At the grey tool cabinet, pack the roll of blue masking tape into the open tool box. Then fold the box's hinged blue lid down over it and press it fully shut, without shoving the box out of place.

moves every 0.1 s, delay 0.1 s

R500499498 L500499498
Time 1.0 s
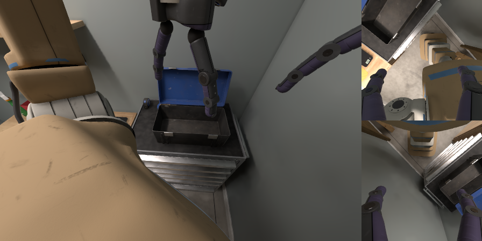C549 R548522276500600500435500576126t500426646i500574647e541471212 L497530300500600500565500424126t500575646i500426647e445471317

L503502502497498499500
L507508508492496498500e497509517
L511514513488494498500e496516526
L513518516485492497500
L514520516484491496500
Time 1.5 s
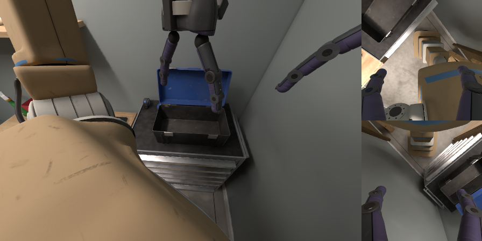C549 R548522277500600500435500576126t500426646i500574647e541471213 L501535304502599487570489430126t500575646i500426647e444475324

L513521515484490496500
L512521513485489496500
L511521512485489496500
L509521511486489497500
L508522511486489497500
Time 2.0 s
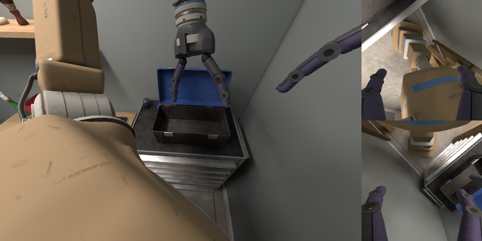C549 R548521276500600500435500576126t500426646i500574647e541471212 L508547312513590460580466451126t500575646i500426647e442491342

L507522511486488496500
L505521512486487497500
L502520512486487497500
L500520512487486498500
L498520512487486498500
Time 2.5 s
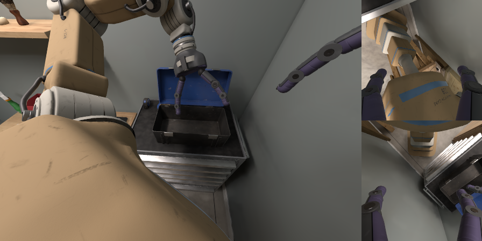C549 R548521276500600500435500576126t500426646i500574647e541471212 L511558319529576442586453481126t500575646i500426647e434509350

L496520511488486498500
L493520512488485499500
L491519513488485500500
L488519513488485500500
L484519513489485500500
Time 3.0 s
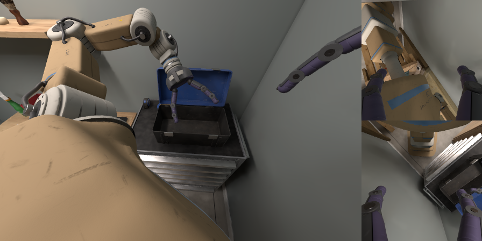C549 R548521276500600500435500576126t500426646i500574647e541471212 L508569326546561436586451516126t500575646i500426647e422525350

L480519513489485501500
L478519512489485502500
L476518512490485502500
L473517513491484503500
L470516512491484503500
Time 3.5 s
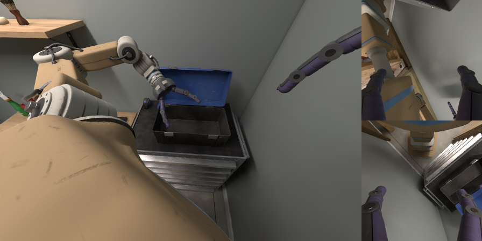C549 R548521276500600500435500576126t500426646i500574647e541471212 L497580334563550440577460549126t500575646i500426647e408538342

L468515512491484504500e480522476
L466515512491484504500e482519475
L465513511492483504500e481512475
L464512511493484505500e482501476
L463511512493483506500e483495476
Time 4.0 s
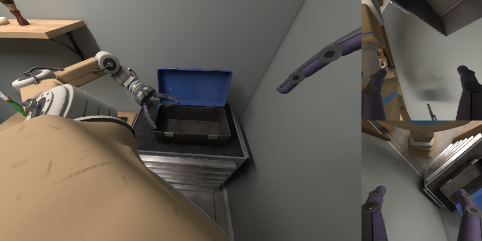C549 R548522276500600500435500576126t500426646i500574647e542471212 L480588342577545455560475576126t500575646i500426647e396549328

L464510513494483506500e484489480
L463509514494483506500
L465509515495484506500
L467509517495483506500e492492488
L468510520495483507500e496490490
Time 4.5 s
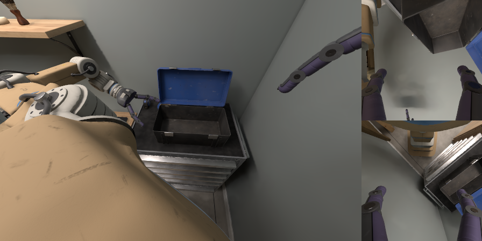C549 R549521276500600500435500576126t500426646i500574647e542471212 L460594351583549475535489593126t500575646i500426647e388546316

L470510523496483507500
L473512526496483507500
L475513530496482507500
L478515533496482508500
L481516536496483508500
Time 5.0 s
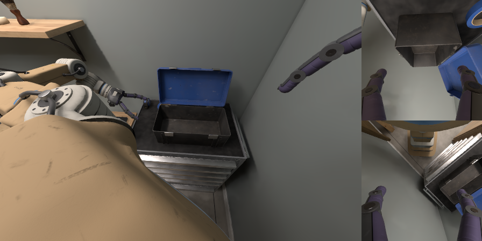C549 R549521276500600500435500576126t500426646i500574647e542471212 L445602366581558497504500600126t500575646i500426647e387543313

L484518540497482508500
L488519543498482508500
L492518547499483508500
L496517549499483508500
L501513545500485507500
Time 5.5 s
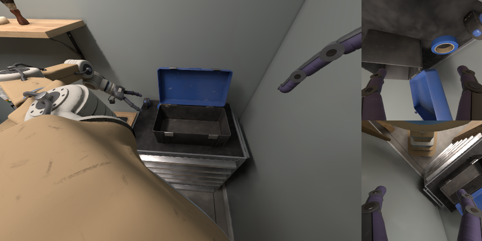C549 R549521276500600500435500576126t500426646i500574647e542471212 L438612390571569516473505596126t500575646i500426647e392544323

L504509541501487506500
L505505533502489505500
L506502525502492504500
L504500514502495503500
L502498505
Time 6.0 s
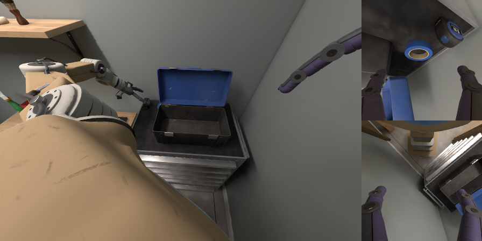C549 R549521276500600500435500576126t500426646i500574647e542471212 L439617409560574529455501589126t500575646i500426647e400544333

hold
hold
hold
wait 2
L501496496
L501496495
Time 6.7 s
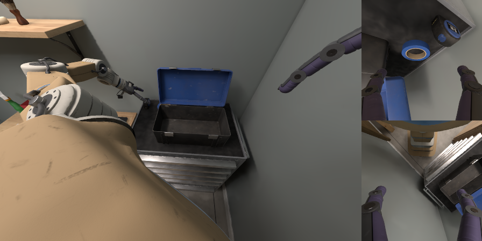C549 R549521276500600500435500576126t500426646i500574647e542471212 L439617410559575531454500589126t500575646i500426647e400544334

hold
hold
hold
L506505503500499499500
L512514508500498499500
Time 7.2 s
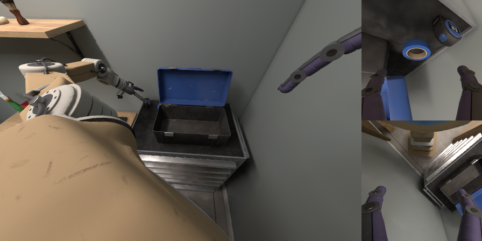C549 R549521276500600500435500576126t500426646i500574647e542471212 L440617410559574531454500589126t500575646i500426647e400545333

L514517511500497500500
L513516512501497500500
L515517511501497500500
L521521506500498500500
L527523503500498500500
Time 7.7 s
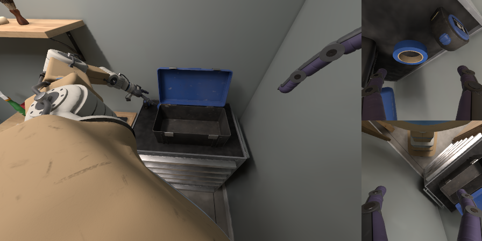C549 R549521276500600500435500576126t500426646i500574647e542471212 L447628417558575533450500587126t500575646i500426647e408542342

L531522500501497499500
L532520498501496499500e518516508
L530519496501496499500e513516504
L525519496500496500500e514517504
L520518496500497500500
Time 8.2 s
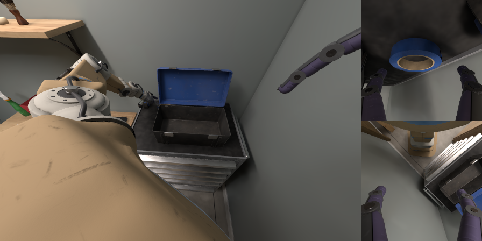C549 R548522276500600500435500576126t500426646i500574647e541471211 L463641418557574536446501584126t500575646i500426647e420547349

L513516497
L506511498
L502506498
hold
hold
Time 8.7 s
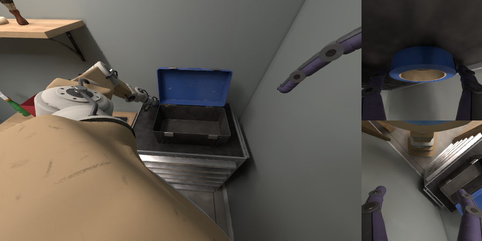C549 R548521276500600500435500576126t500426646i500574647e541471211 L467648417556574537444501583126t500575646i500426647e426554350

hold
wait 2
L499497499
hold
L500497498
hold
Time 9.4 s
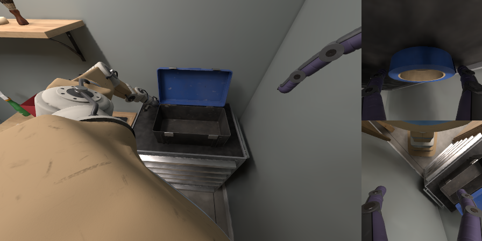C549 R548521276500600500435500576126t500426646i500574647e541471211 L467648418556574537444501583126t500575646i500426647e426554350

hold
Lt500496500i500505500
Lt500488500i500512500
Lt500488500i500512500
Lt500490500i500511500
Lt500493500i500504500
Lt500498500i500501500
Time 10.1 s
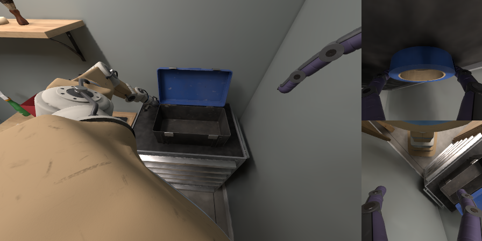C549 R548521276500600500435500576126t500426646i500574647e541471211 L467648418556574537444501583106t500562646i500439647e426554350

Lt500499502i500510502
Lt500493503i500523502
L500497498t500485503i500531501
L498492498t500483502i500526500
L495486499501501501500t500478501i500528499
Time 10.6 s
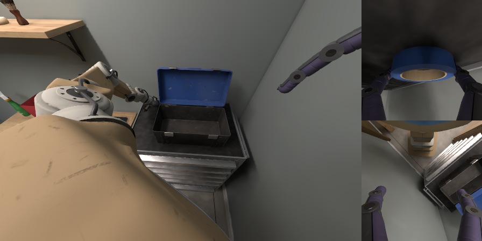C549 R548521276500600500435500576126t500426646i500574647e541471212 L467648418556574537444500583103t500563647i500443648e426554350

L490479501501503501500
L485475501500505500500
L480472501500506500500t500481501i500530499
L478469501500507500500
L478467501500507500500
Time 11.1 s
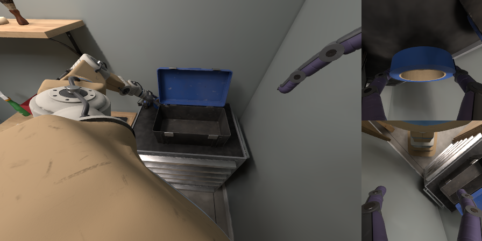C549 R548521276500600500435500576126t500426646i500574647e541471211 L460637419558574534450499587103t500561647i500442647e420547349

L479467500500505500500
L478469496500503500500
L477471491
L477472482
L479473472e469489474
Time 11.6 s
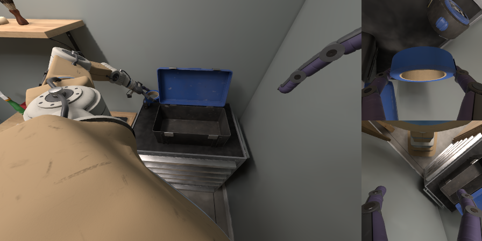C549 R548521276500600500435500576126t500426646i500574647e541471211 L448622418560574530456499590102t500562647i500443647e411541344

L483475463500499500500e466489468
L487477458
L496480453
L503484450499502500500
L514486452499504500500
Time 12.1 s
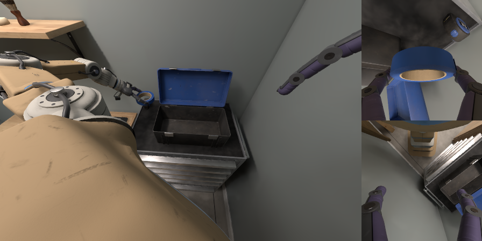C549 R549522276500600500435500576126t500426646i500574647e542471212 L442611397559574531455499589102t500562647i500443647e393536325

R500499498 L524489454499504499500
L534493459499505499500
L540495464499506500500
L545497471500506500500
L549499476500506499500e506507514
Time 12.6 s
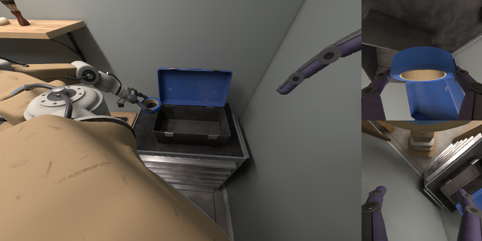C549 R549522276500600500435500576126t500426646i500574647e542471212 L457608377561575526462499593102t500562647i500443647e387534314

L550500481500505499500
L551501484500505500500
L552502487500505500500
L551503489500504500500
L548503491500503499500
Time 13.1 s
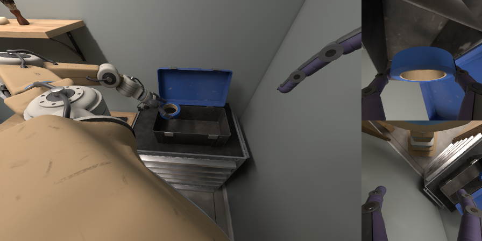C549 R549522276500600500435500576126t500426646i500574647e542471212 L484609368564575520471499596102t500562647i500443647e393536326

L541503493500503499500
L531503495
L522502496500501500500
L513500497
hold
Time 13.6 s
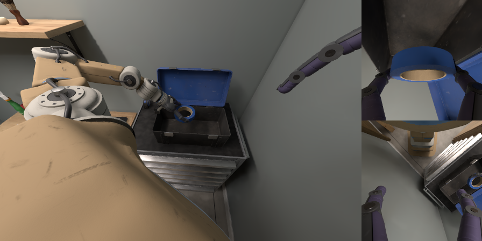C549 R548522276500600500435500576126t500426646i500574647e541471212 L502612366565574517474500597102t500562647i500443647e406538340

hold
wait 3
L500499498
hold
hold
hold
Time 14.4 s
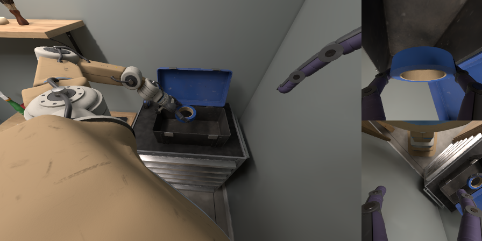C549 R548522276500600500435500576126t500426646i500574647e541471212 L503612366565574517474500597102t500562647i500443647e407538341

L506508498
L513519497
L518530497
L518537497501501500500
L515542497
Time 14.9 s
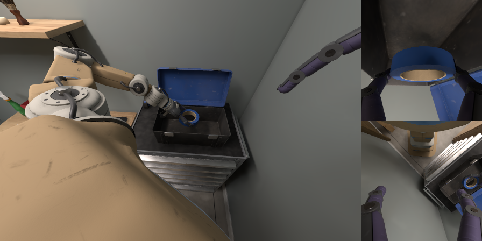C549 R548522276500600500435500576126t500426646i500574647e541471212 L508622365565574517475500597102t500562647i500443647e413540346

L510543497500501500500
L505538497e526515510
L503531498e522514507
L501522499501500500500
L500515498
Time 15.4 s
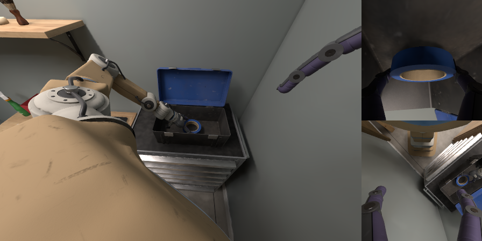C549 R548521276500600500435500576126t500426646i500574647e541471211 L513643365565574516476500597102t500562647i500443647e427548352

L500508498
L500504498
L499501498
hold
L500498499
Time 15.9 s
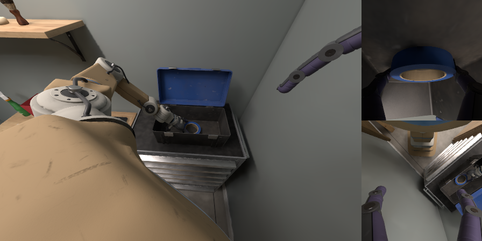C549 R548521276500600500435500576126t500426646i500574647e541471212 L513647365565574516476500597102t500562647i500443647e430552352

hold
Lt500485501i500522500
Lt500495501i500507501
Lt500501500i500499500
Lt500503500i500497500
Lt500505500i500496500
Lt500508500i500490500
Lt500505500i500492500
Lt500502500
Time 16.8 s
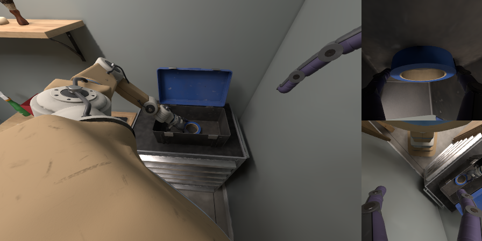C549 R548521276500600500435500576126t500426646i500574647e541471212 L513646365565574516476500597119t500570647i500434647e430552352

hold
Lt500499500
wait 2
L500483498501500501500t500494500i500505500
L500466498t500488500i500511500
L499453498501501503500i500511499
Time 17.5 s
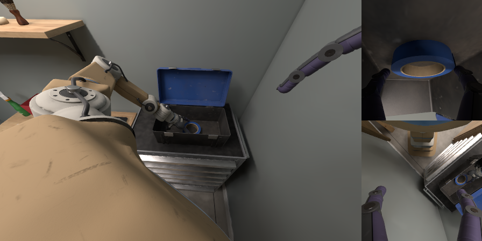C549 R548521276500600500435500576126t500426646i500574647e541471212 L513642365564575517476499597116t500566647i500434647e429550352

L500446499502502505500t500497501i500503501
L501443500503502508500t500489502i500520502
L502444502503502510500t500502499i500502500
L502445505504502512500t500501498
L502444510505503514500t500502499i500499499
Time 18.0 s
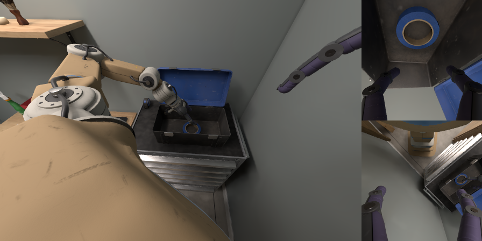C549 R548521276500600500435500576126t500426646i500574647e541471212 L513615366556581519479492598089t500556647i500450648e422540351

L502445514506503516500t500485501i500521499e529472511
L501445517506503517500t500499500i500498499e537467511
L501447517507503517500e540463507
L502446517507503518500i500486499e543455502
L502447520507503518500e544447494
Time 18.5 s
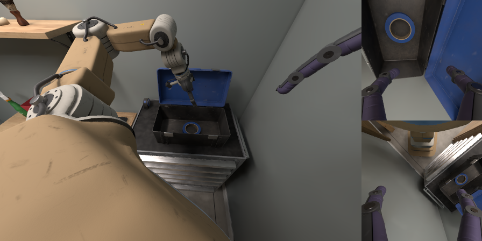C549 R548522276500600500435500576126t500426646i500574647e541471212 L513588374534591525490477597091t500555647i500448647e435525355

L503449523507503518500e544445487
L503459532507502517500e545452483
L503471540507502515500e547463482
L503485542506502511500e542482488
L503496539505501508500e536498494
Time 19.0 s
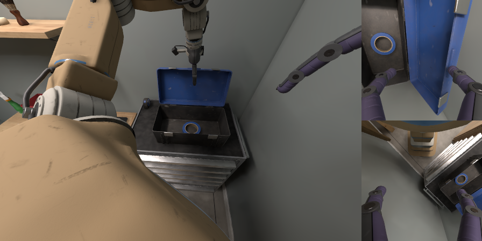C549 R548521276500600500435500576126t500426646i500574647e540471212 L514568392509594534504466594096t500557646i500444647e457501349

L502502531503501505500
L501503522503501503500
L501501510
L500499502
L500498498
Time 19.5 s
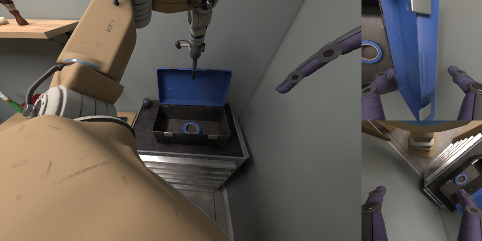C549 R548522276500600500435500576126t500426646i500574647e540471211 L514569405503593537507463593096t500557646i500444647e469501347

hold
hold
hold
L500508502
L500518506500499500500
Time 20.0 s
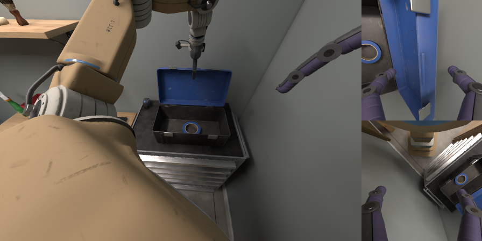C549 R548521276500600500435500576126t500426646i500574647e540471212 L515569405503593538507462592096t500557646i500444647e469501347

L500525509
L501525509
L500522505
L500517500
L499509491501500500500
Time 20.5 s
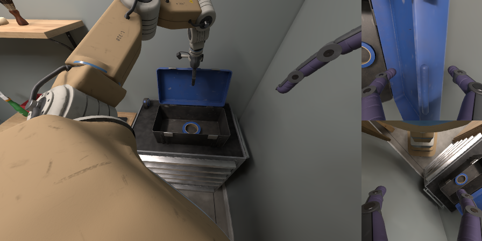C549 R548522276500600500435500576126t500426646i500574647e540471211 L515583410502593537507463593096t500557646i500444647e471508350

L498501484501499501500
L498494480502499501500
L499490478502499502500
L499488473503499503500t500498500
L499487466504499504500t500497500e501486493
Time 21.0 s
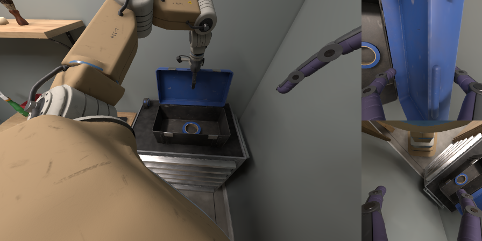C549 R548521276500600500435500576126t500426646i500574647e541471211 L514582402500591540506460591098t500559646i500444647e468507350

L498490459505498505500t500497500e506481489
L498493453506497506500t500497500e513478484
L498495451508496506500e523475478
L498498451509495507500e533475470
L498504453509495508500e542482467
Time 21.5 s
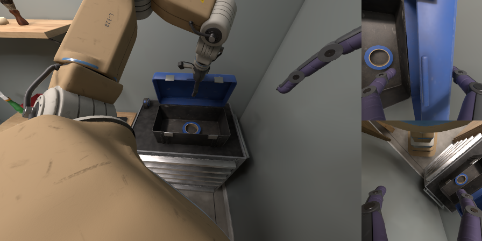C549 R548521276500600500435500576126t500426646i500574647e541471212 L513578380490585552506449586095t500556646i500444647e472496343

L498511454508494508500t500500501e548490465
L498520459507495507500t500501500e548503470
L498529463507495506500e549513470
L498535468506496505500e547523474
L498534473505496504500
